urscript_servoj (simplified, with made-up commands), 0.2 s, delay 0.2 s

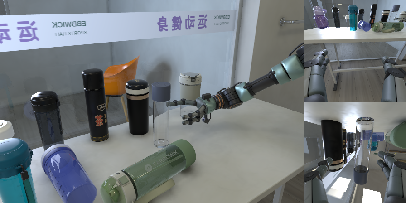R joints -32 63 80 8 49 -49, 460 -482 111, 86 51 -9, -51 85 -9, 110, tips 0 -64 145, 12 63 147, -12 63 147. L joints -11 38 71 134 -62 -25, 465 335 17, 62 -77 -17, -78 -62 -4, 126, tips 0 75 145, 12 -74 147, -12 -74 147. Torso joints 665. Camera 381 329 471, 20 -91 -37, -98 -21 -2
right: servoj([-0.5541, 1.1038, 1.3906, 0.1398, 0.8590, -0.8638])
right: rq_move(33)
right: set_thumb([0.000, -0.064, 0.145])
right: set_index([0.012, 0.063, 0.147])
right: set_middle([-0.012, 0.063, 0.147])
left: servoj([-0.1847, 0.6637, 1.2459, 2.3349, -1.0800, -0.4445])
left: rq_move(0)
left: set_thumb([0.000, 0.075, 0.145])
left: set_index([0.012, -0.074, 0.147])
left: set_middle([-0.012, -0.074, 0.147])
set_torso([0.665])

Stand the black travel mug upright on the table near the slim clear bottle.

right: servoj([-0.5528, 1.0774, 1.4111, 0.0843, 0.9717, -0.7754])
right: set_thumb([0.000, -0.065, 0.145])
